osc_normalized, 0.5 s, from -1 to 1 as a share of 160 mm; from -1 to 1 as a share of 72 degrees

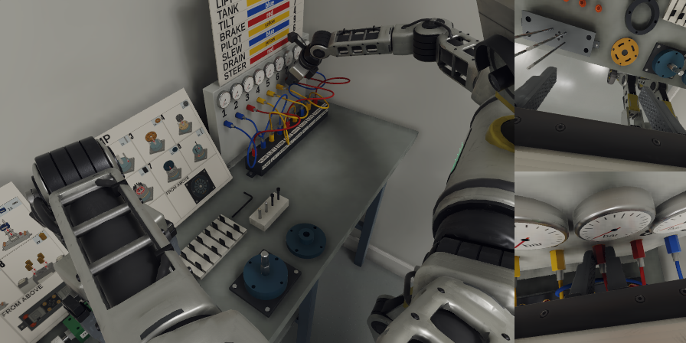R 667 -456 164, 60 -22 -77, -3 -97 26, 15. L 387 406 317, 0 0 -100, 0 -100 0, 110. Base. Camera 117 502 735, 44 -60 -67, -82 -57 -4

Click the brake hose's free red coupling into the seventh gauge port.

[-0.164, 0.072, 0.232, 0.008, 0.023, 0.003, 0.46, 0.000, 0.000, 0.000, 0.000, 0.000, 0.000, -1.00, -0.002, 0.000, -0.001]
